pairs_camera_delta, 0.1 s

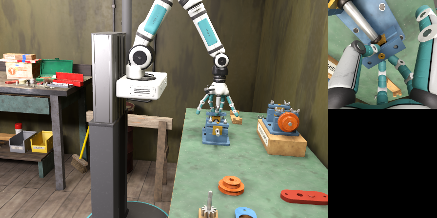R 258 14 1503, -4 97 25, 12 -25 96, 24, tips 0 -21 147, 89 -29 145, 12 16 147, -12 16 146, -95 -31 143. Base. Camera 528, 4 -96 -28

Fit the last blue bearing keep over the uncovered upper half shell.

position x=+0 y=+8 z=+2 rotation rx=-0.2 ry=-0.1 rz=+0.0 grip=-15 thumb thumb_x=+0 thumb_y=+14 thumb_z=-7 index index_x=+0 index_y=+0 index_z=+0 middle middle_x=+1 middle_y=-10 middle_z=-4 ring ring_x=+1 ring_y=-10 ring_z=-4 little little_x=-5 little_y=-2 little_z=-4
